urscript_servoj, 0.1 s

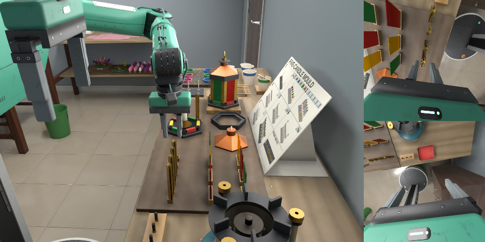R joints 125 67 -101 130 -67 98 -118, 404 -298 433, 0 0 -100, 0 -100 0, 110. L joints 77 30 -93 110 75 -84 -10, 499 73 161, 1 -1 -100, -100 1 -1, 30. Torso joints 731. Base. Camera 594 -660 575, -8 89 -45, 100 7 -3
servoj([2.1755, 1.1776, -1.7680, 2.2610, -1.1640, 1.7043, -2.0538]) # right
rq_move(0) # right
servoj([1.3408, 0.5318, -1.6257, 1.9259, 1.3111, -1.4705, -0.1690]) # left
rq_move(186) # left
set_torso([0.731])
set_base([0.000, 0.000, 0.0000])

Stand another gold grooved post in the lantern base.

servoj([1.3369, 0.5260, -1.6475, 1.9096, 1.3008, -1.4476, -0.1736]) # left
set_base([0.000, 0.000, -0.0001])
